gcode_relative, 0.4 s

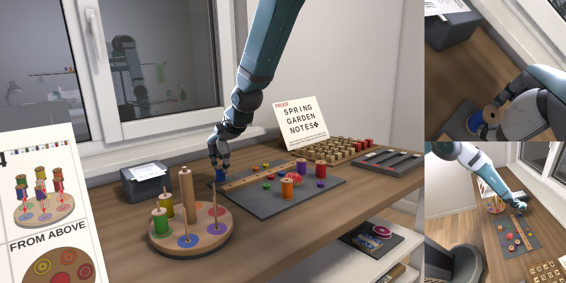R 713 112 56, 0 0 -100, 99 15 0, 13, tips 15 28 124, 15 67 125, 7 43 71. Base. Camera 97 427 323, 87 -42 -26, -45 -89 -9

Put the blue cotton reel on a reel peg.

G91 G1 X-43.9 Y19.9 Z40.7 A0.1 B-0.2 C2.2 S0.0
M100 (middle) 0.1 0.1 -2.8
